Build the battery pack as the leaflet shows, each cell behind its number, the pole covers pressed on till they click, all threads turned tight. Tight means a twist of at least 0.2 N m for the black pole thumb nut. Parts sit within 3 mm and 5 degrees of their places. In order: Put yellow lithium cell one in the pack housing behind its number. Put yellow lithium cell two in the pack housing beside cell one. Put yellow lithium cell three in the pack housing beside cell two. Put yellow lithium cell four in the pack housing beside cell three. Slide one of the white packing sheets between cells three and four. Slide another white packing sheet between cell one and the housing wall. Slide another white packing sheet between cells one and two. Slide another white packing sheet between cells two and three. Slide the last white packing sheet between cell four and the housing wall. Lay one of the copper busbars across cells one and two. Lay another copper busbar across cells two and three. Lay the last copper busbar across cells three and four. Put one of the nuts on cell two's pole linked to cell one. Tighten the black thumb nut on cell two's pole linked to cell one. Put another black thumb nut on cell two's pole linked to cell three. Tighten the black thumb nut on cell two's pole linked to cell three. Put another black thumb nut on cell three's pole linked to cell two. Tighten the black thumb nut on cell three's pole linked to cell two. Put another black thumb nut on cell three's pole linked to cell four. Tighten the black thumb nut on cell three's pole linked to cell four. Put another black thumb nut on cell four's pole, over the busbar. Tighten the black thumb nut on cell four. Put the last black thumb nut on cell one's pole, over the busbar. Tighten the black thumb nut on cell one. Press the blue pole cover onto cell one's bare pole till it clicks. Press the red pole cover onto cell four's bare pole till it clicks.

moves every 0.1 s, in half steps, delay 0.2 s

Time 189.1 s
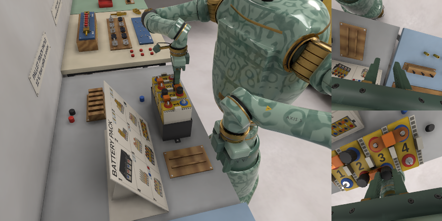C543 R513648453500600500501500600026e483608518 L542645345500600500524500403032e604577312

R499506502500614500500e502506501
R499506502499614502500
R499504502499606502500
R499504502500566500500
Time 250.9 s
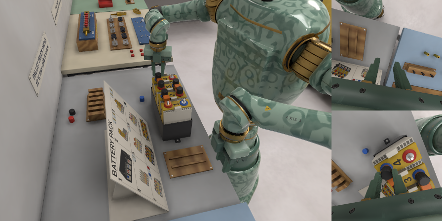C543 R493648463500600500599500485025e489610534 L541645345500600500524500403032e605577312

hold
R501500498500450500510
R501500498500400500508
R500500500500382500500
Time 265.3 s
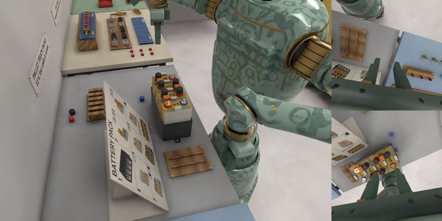C543 R493608463501600500499500600036e483576531 L546645347500600501527500404032e610577316

B482464553
B480460558
B478458562
B477456564
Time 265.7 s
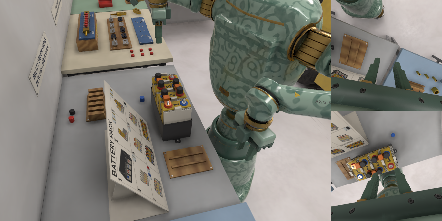C543 R493608464501600500485500599036e473576530 L561645357500600501540500409032e629577335

B477455565
B477455566
B478456565
B479458561
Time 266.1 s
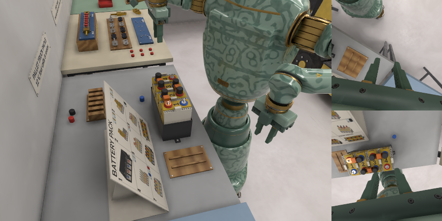C543 R493608466501600500467500594036e461576527 L580645374500600500557500418032e651577365

B480461557
B481465552
B484470545
B486474538
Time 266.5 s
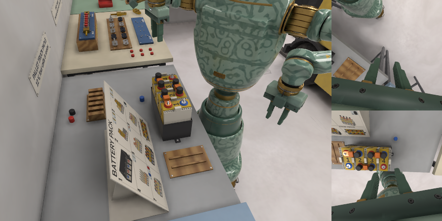C543 R492608468501600500450500586036e449576521 L595645393500600500572500430032e667577398

B489480530
B492486522
B495492512
hold
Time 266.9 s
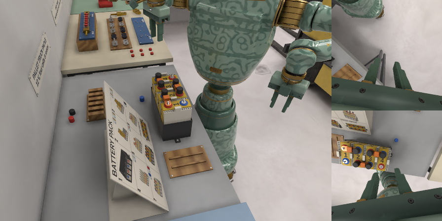C543 R491608468501600500440500580036e442576516 L603645407500600500580500439032e673577420

hold
hold
hold
hold
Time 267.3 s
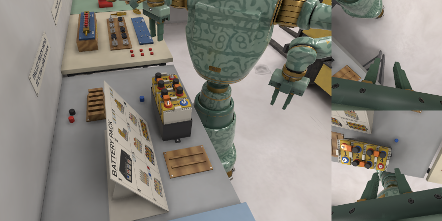C543 R491608468500600501438500578036e441576516 L604645410500600500581500441032e674577424

R500502502 L500502502
R500512500e498510500 L500514500e502526498
R500528498e497526496 L500528500e503552495
R500544498e495538495 L500542500e503562493
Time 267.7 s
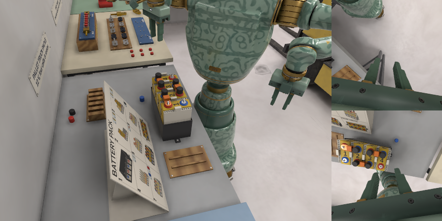C543 R491608468500600500438500578036e441576516 L604645410500600500581500441032e674577424

R500552498502500500500e493544495 L500552498e503566493
R500546500e493544493 L500548500502500500500e503562493
R500538502e493540493 L500538500e501552494
R500540502e493542493 L500540502e503554493
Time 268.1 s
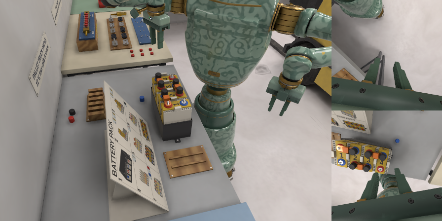C543 R491618468501600501438500578036e440583515 L604654409500600501581500441032e674590423

R500544500e492546491 L500544502e503560495
R500536500e492540491 L500538500e503554495
R500534502e492538491 L502534500498500500500e503552495
R503528504e494538489 L500528502e503554495
